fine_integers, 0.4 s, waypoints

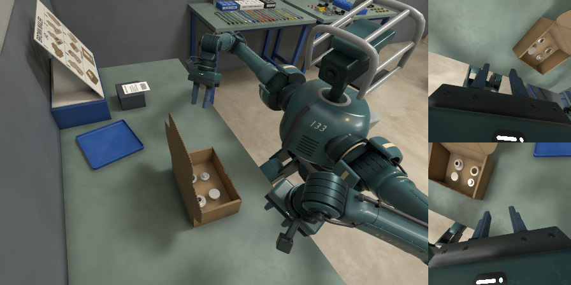R 381 -257 185, 29 33 -90, 55 -82 -12, 40. L 369 238 203, -10 -32 -94, 40 -88 26, 44. Base. Camera 662 419 717, -33 -62 -71, -92 39 9
38088,-25680,18514,-27372,-7932,-5481,3983,36857,23812,20258,27734,5610,-2292,4372,0,0,0

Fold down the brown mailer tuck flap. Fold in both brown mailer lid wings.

44626,-24490,20291,-23520,-12736,-6529,3983,42339,21680,23101,24087,8935,-5612,4372,-2,-9,1
